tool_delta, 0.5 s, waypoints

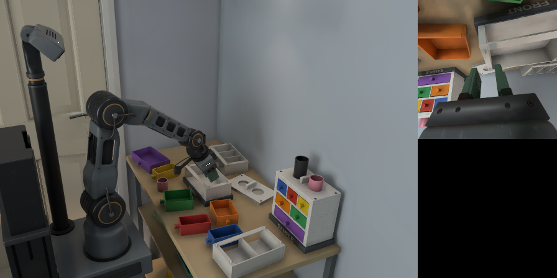R 26 738 1264, 40 89 20, -45 0 89, 30. Base. Camera 870, 1 42 91, 100 -2 0

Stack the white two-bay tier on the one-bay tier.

R513388504531498560496 B500500500
